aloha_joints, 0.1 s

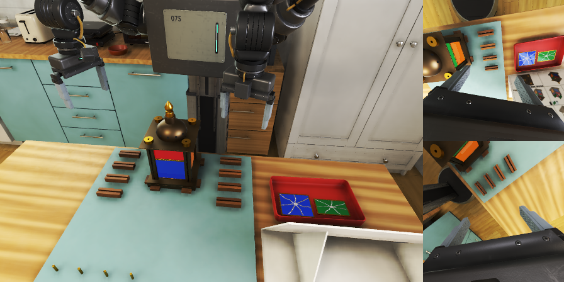R joints 131 32 -116 118 -72 29 101, 458 -232 273, 0 0 -100, 95 -31 0, 110. L joints 133 27 -123 116 -62 29 -20, 471 208 261, 0 -1 -100, 27 96 -1, 98. Torso joints 780. Base. Camera 1005 224 610, -77 -14 -63, -19 98 1
[2.330, 0.463, -2.155, 2.024, -1.088, 0.512, -0.353, 0.89, 2.295, 0.559, -2.024, 2.062, -1.251, 0.511, 1.764, 1.00, 0.780, 0.000, 0.000, 0.000]

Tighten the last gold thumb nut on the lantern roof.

[2.369, 0.521, -2.163, 2.063, -1.114, 0.527, -0.260, 1.00, 2.294, 0.560, -2.025, 2.061, -1.251, 0.510, 1.762, 1.00, 0.780, 0.000, 0.000, 0.000]
